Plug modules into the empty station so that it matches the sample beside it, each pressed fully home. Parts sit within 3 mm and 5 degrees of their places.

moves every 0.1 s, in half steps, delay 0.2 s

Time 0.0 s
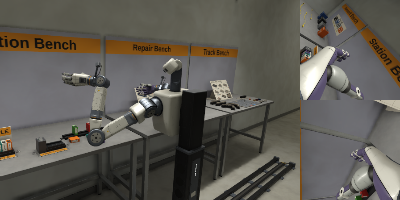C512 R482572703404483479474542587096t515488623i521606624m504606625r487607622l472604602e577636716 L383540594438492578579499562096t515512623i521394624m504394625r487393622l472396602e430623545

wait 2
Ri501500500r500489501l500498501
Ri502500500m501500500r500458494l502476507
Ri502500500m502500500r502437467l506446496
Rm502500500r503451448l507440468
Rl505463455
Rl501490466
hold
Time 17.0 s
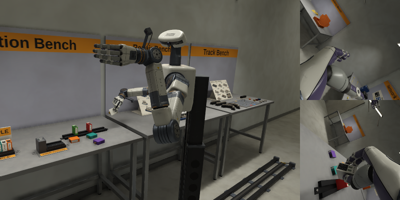C512 R433622690456575452520455413018t516531624i526564626m504564625r490543556l478542551e526582729 L456498459400492497497499600096t515512623i521394624m504394625r487393622l472396602e522581468

B502501550
B503501559
B503502566
Rt507542478i494480491m495477488 B503502572
B503501577
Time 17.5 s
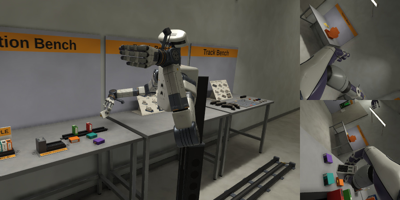C512 R418622666465576444535455418017t512531624i526562625m511565625r490543556l478542551e505582722 L481499443402492479479499598096t515512623i521394624m504394625r487393622l472396602e543581464

Rt512541479m493476488 B503501579
B503501578
Rt514541479i496480492m493475488 B504501577
B503501573
B503500567
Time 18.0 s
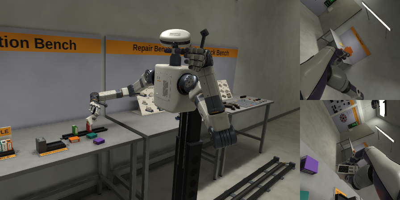C512 R402622619484576436559455433017t512531624i524563625m510565625r490543556l478542551e464582697 L532499427414492450450499587096t515512623i521394624m504394625r487393622l472396602e587581467

R500498500 B503500561
Rt506543477i497477490m495478488 B503500552
B502500542
B501500531
B500500520
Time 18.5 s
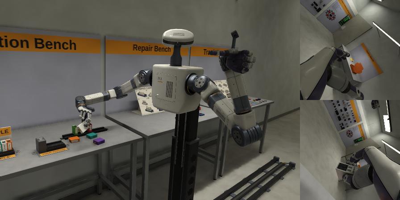C512 R399622586498576435572455446018t518530625i525563625m511563625r490543556l478542551e443582676 L567499426426492433433499574096t515512623i521394624m504394625r487393622l472396602e612581476

Rt505543477i495479491
hold
hold
hold
R500500500
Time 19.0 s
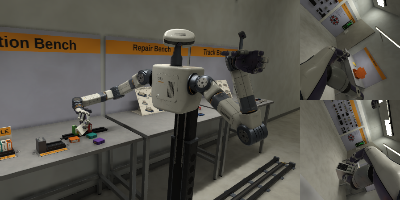C512 R400622581500576434574455449018t518530624i524563625m511563625r490543556l478542551e441582672 L573498427429492430430499571096t515512623i521394624m504394625r487393622l472396602e616581479

hold
hold
hold
hold
R500488500502502499500
R499476498502506496500
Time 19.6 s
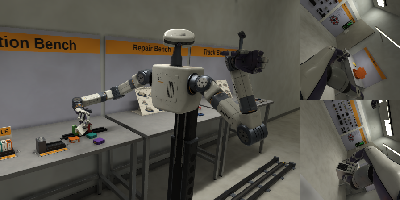C512 R400622581500575434574455449018t518530624i524563625m511563625r490543556l478542551e441582672 L573499427429492430430499571096t515512623i521394624m504394625r487393622l472396602e616581479

R493476501505514488500
R486486502509522476500
R477494504510528472500
R470498502512530471500m494477487
R466500503510530472500
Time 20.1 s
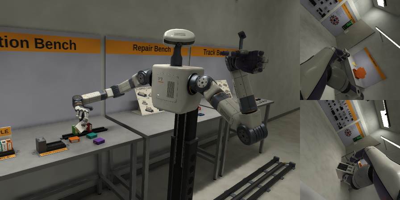C512 R398618581502578438562450440018t518530624i524563625m511563625r490543556l478542551e441579674 L573499427429492430430499571096t515512623i521394624m504394625r487393622l472396602e616581479

R461502505510530472500
R460504506510530472500
R457504506512530471500t504543477m495478488
R454506506512530471500
R453506507512530471500
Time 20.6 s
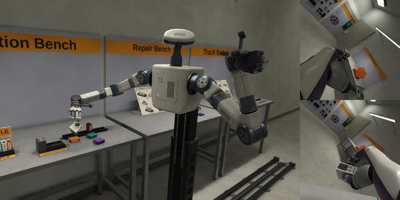C512 R389619583506583444531445422018t518530624i523563625m510563625r490543556l478542551e439576674 L573499427429492430430499571096t515512623i521394624m504394625r487393622l472396602e616581479

R453508507512530474500i497480492m494477487
R453510507512530474500
R453510507510530472500m496478488
R451512505512530471500i497479492m501482491
R453514507512530471500
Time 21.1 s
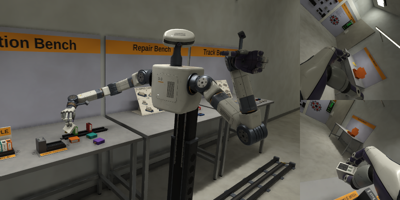C512 R378621585514586450497450414018t517530624i524564625m504562624r490543556l478542551e436574672 L573499427429492430430499571096t515512623i521394624m504394625r487393622l472396602e616581479

R453516507513530473500m499480490
R454516506512530474500
R454518506512530474500
R456520507510530472500
R457524506512530471500
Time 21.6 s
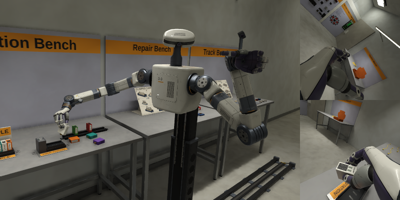C512 R367625587523586454464463414018t517531624i525563626m507563625r490543556l478542551e432574667 L573499427429492430430499571096t515512623i521394624m504394625r487393622l472396602e616581479

R460528506513530473500
R464530505512530474500
R470536505512530474500t503543477i496480492
R474542504512528474500
R483546502510522478500
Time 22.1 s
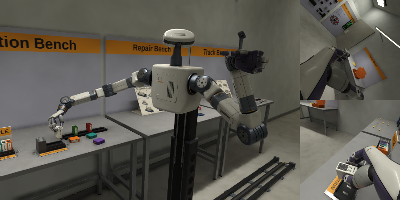C512 R356632588533583455434485426018t517531624i525563625m507563625r490543556l478542551e427575658 L573499427429492430430499571096t515512623i521394624m504394625r487393622l472396602e616581479

R490542501507516483500
R497528500503510492500
hold
hold
R501498502
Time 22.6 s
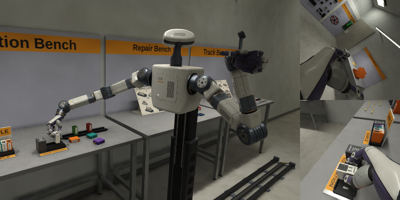C512 R354640588537581454424498435018t516531624i526563625m507564625r490543556l478542551e426578653 L573499427429493430430499571096t515512623i521394624m504394625r487393622l472396602e616581479

hold
R500500500503502500500
R499502498506508500500
R500504500507510499500
R500508500
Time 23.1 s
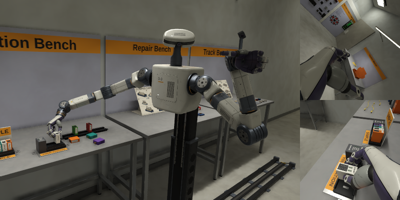C512 R354640588536582455423499436018t516531624i526563625m507564625r490543556l478542551e426577655 L573499427429493430430499571096t515512623i521394624m504394625r487393622l472396602e616581479

R500512500
R500514500
R500516500
R500516500498498501500
R500518500497496503500
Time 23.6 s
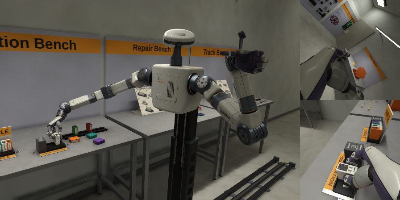C512 R354643589535582455421500438018t516531624i526563625m507564625r490543556l478542551e427578654 L573499427429493430430499571096t515512623i521394624m504394625r487393622l472396602e616581479

R501524502498494504500
R500528500498492504500
R498532501498492504500
R500532500
hold
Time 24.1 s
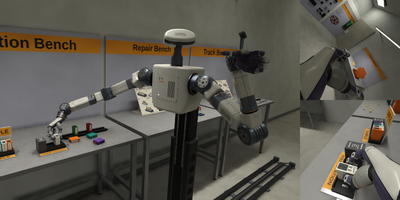C512 R354646589535582454424496435018t517531624i526564625m507564625r490543556l478542551e426581650 L574499427429492430430499571096t515512623i521394624m504394625r487393622l472396602e616581479

R500524500503498500500t503542477i494477491m498480490
hold
R500524500
R498522501503502497500
R498508501506508495500
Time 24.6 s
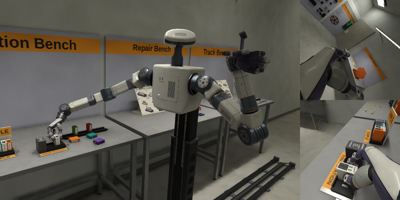C512 R354645588534582454425494434018t517531624i522564626m504563625r490543556l478542551e426581649 L574499427429492430430499571096t515512623i521394624m504394625r487393622l472396602e616581479

R498494501509512492500
R498492501508512493500
hold
hold
R498494504
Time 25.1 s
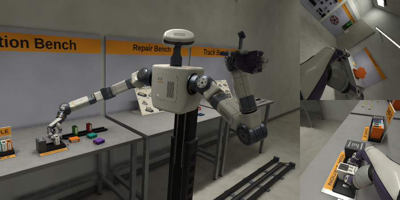C512 R354645588535582455421500438018t514531624i522564626m504564625r490543556l478542551e427579654 L573499427429493430430499571096t515512623i521394624m504394625r487393622l472396602e616581478

R498494504500500500500
hold
hold
Rt504523492i500487496m501489495
Rt499500500i500499500m500499500
Rt500498500i499502500m500502500
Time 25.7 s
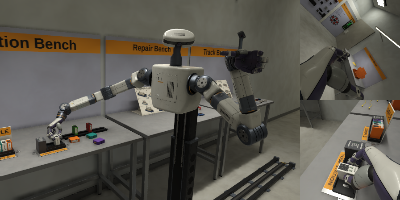C512 R354645588535582455421500438018t514531624i522564626m503564625r490543556l478542551e427579654 L573499427429493430430499571096t515512623i521394624m504394625r487393622l472396602e616581478

Rt500497499i499504500m499504500
Rt501491499i500509499m500509499r500499502l500499501
Rt501491500i501508500m501508500r500497503l500498505
Rt501495501i501503500m502503500r500499505l500499504
Ri501499500m502499500r500499503l501498504
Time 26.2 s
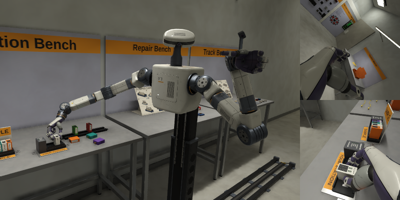C512 R354644589535582455421500438033t514524624i522571625m503572625r490542557l478541551e427578654 L573498427429492430430499571096t515512623i521394624m504394625r487393622l472396602e616581479

Rt500501500m502498500r500500502l501499504
Ri501499500r500499505l501499504
hold
Rr500499503
Rr500500502
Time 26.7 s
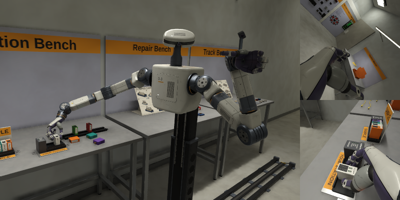C512 R354644589535582455421500438036t515521624i523572625m506572625r490540564l479539558e427578654 L573499427429492430430499571096t515512623i521394624m504394625r487393622l472396602e616581479

R500498500r500500501
R497478503500498503500
R494458508499494508500
R495442512499484517500
R503442516500476524500t500494500i500506500m500506500e506478532
R515450527499472530500t500487500i500514500m500513500
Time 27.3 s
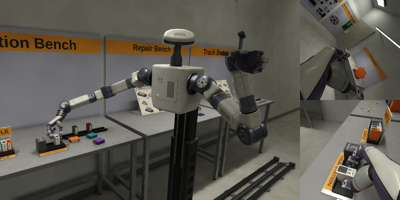C512 R353639590533584456423497436036t515521624i524572626m506572625r490540566l479539559e427575657 L573499427429492430430499571096t515512623i521394624m504394625r487393622l472396602e616581479

R527464537499472533500m500512500
R537476545499470533500
R544486547501470531500
R546492550499470530500
R546496550499472530500
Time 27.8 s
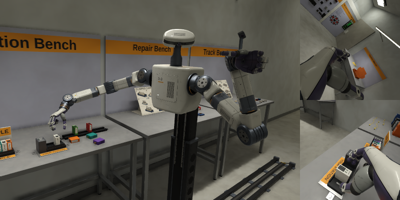C512 R357630597521590462441481422061t515509624i524585626m506585625r490540566l479539559e430569667 L573499427429492430430499571096t515512623i521394624m504394625r487393622l472396602e616581478

R544498544500474527500
R540502537500478524500e522468534
R537502534499478523500e532498533
R541504541500476524500e547526538
R546502550500474527500
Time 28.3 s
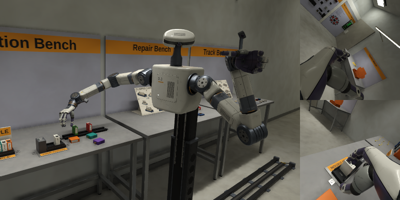C512 R367628608506594466466470411062t515508624i524586626m506585625r490540566l479539559e436558679 L573499427429492430430499571096t515512623i521394624m504394625r487393622l472396602e616581478

R550504554499472530500
R550504554501470531500
R552508553501470531500
R552510550501472531500
R551512549499472530500e562536522
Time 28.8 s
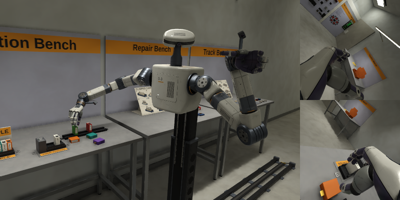C512 R380629620489593465499465406062t515508624i524586626m506585625r490540566l479539559e453566690 L573498427429492430430499571096t515512623i521394624m504394625r487393622l472396602e616581479

R549512550499470530500e564544516
R548514548498470531500e560542511
R549518547499470533500e557530511
R547518544501472531500e552520510
R547520541501472531500e554532503
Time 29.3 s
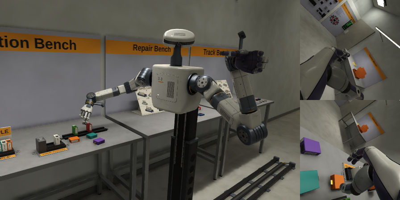C512 R390632631475589461527468409062t515508624i524586626m506585625r490540566l479539559e466574694 L573499427429492430430499571096t515512623i521394624m504394625r487393622l472396602e616581479

R544522538499472530500e550538496
R543524537499470530500e544532496
R536526532501470531500
R532528528501470531500
R525532523501472531500
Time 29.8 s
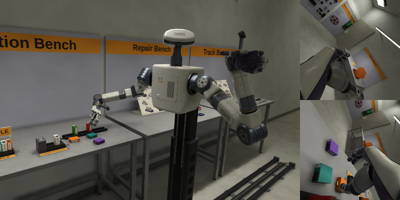C512 R402637642461579452559481421062t515508624i524586626m506585625r490540566l479539559e481582695 L573499427429492430430499571096t515512623i521394624m504394625r487393622l472396602e616581479

R517534517501472528500
R507536508501478523500
R499532498500484516500
R496522495499492508500
hold
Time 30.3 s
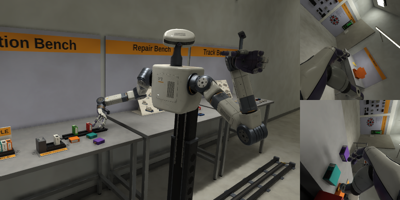C512 R406645646455569444577498436062t515508624i524586626m506585625r490540566l479539559e483586693 L573499427429492430430499571096t515512623i521394624m504394625r487393622l472396602e616581478

hold
hold
R495516497
R489532494
R485542489
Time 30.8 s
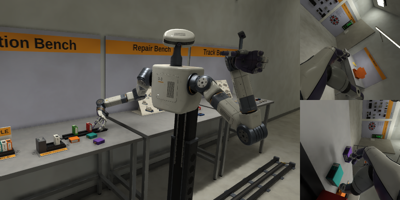C512 R406647645455568442579500438062t515508624i524586626m506585625r490540566l479539559e482587692 L573499427429492430430499571096t515512623i521394624m504394625r487393622l472396602e616581478

R485542486
R489534488
R493524492t500507500i500494500m500494500
R497514497t500513500i500488500m500488500
R499510498t500513500i500489500m500488500
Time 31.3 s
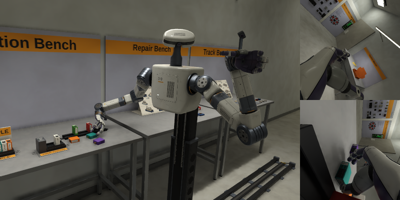C512 R403656642455568442579500438062t515509624i524585626m506585625r490540566l479539559e477591688 L573499427429493430430499571096t515512623i521394624m504394625r487393622l472396602e616581478

Rt501500500i500500499m500499500
Rt502517498i499494499m500494498r500500499l500501499
Rt504535491i498486497m499486495r500500497l500500498
Rt505545485i498479496m499479493l501500497
Rr500500497l501501497
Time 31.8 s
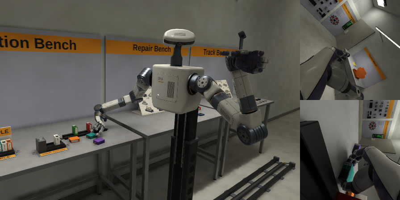C512 R403657642455568442578500438048t514516624i523578625m506578625r490540565l479539558e477591688 L573499427429492430430499571096t515512623i521394624m504394625r487393622l472396602e616581479

R502494499t506545483i499476494m500476492r500500497l501501497
R502480499499502498500r500500497
R497464497495510494500r500500497l500500498
R495454494488520486500
R492452491483526480500i497476495r500501497l500500498
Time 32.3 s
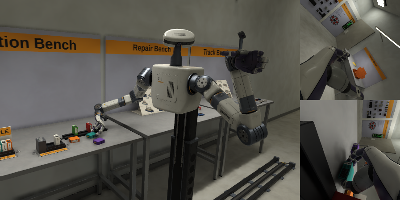C512 R402654642454568443577498436046t515517624i525578625m507578625r490540560l479540554e478590689 L573499427429493430430499571096t515512623i521394624m504394625r487393622l472396602e616581478

R488454486479530479500
R485456483479530479500
R483460480479530479500r499501499l500501499
R480462477479530479500e516518491
R480464475479530479500
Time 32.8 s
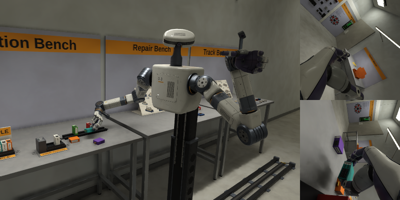C512 R399643639452567443557474422046t515517624i524578625m507578625r490541557l479540552e482591689 L573499427429492430430499571096t515512623i521394624m504394625r487393622l472396602e616581478

R479464473479530479500r500501499l500501499
R475466471479530479500
R474468470480530480500
R474470470480530480500
R474472470480530480500
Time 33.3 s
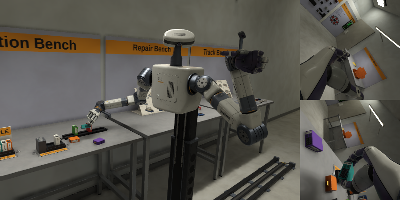C512 R393634632450566444529452417046t515517624i524578625m507578625r490542556l478542551e485595687 L573499427429492430430499571096t515512623i521394624m504394625r487393622l472396602e616581478

R474474470477530480500
R474476467477530480500
R472476466479530479500
R472478466480530480500
R471480467480530480500
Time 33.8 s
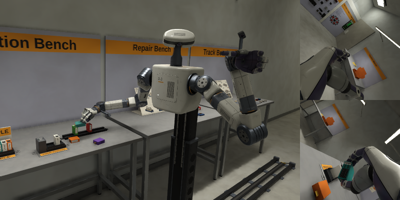C512 R387628624448565445498435424046t515517624i524578625m507578625r490542556l478542551e487598685 L573499427429492430430499571096t515512623i521394624m504394625r487393622l472396602e616581478

R471480467480530480500
R470480465479530479500
R471482464479530479500
R471484464480530480500
R470486465480530480500
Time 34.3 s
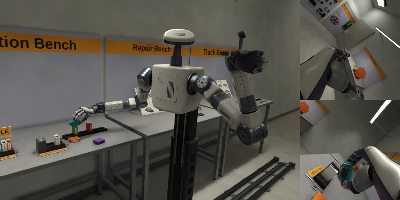C512 R379623616446565447468426441046t515517624i524578625m507578625r490542556l478542551e486600684 L573499427429492430430499571096t515512623i521394624m504394625r487393622l472396602e616581478

R470488465480530480500
R470490465482530479500
R471490464480530477500
R471490467479530479500
R470492465480530480500
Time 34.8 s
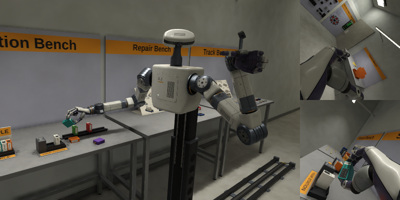C512 R371620607445567450442426465046t515517624i524578625m507578625r490542556l478542551e479597684 L573499427429492430430499571096t515512623i521394624m504394625r487393622l472396602e616581478

R470494465480530480500
R472496466482530479500e448490487
R472498468480530477500e449494481
R472496468482530479500e451502474
R472500468480530480500e457514463
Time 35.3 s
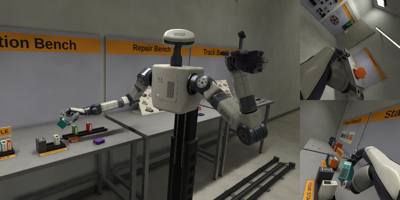C512 R364619599444568452424435495046t515517624i524578625m507578625r490542556l478542551e467595681 L573498427429492430430499571096t515512623i521394624m504394625r487393622l472396602e616581478

R474502467480530480500e462520456
R472504468480530477500e466526450
R474504470480530477500e470530444
R475506471480530477500e474532440
R478508472480530480500e479534436
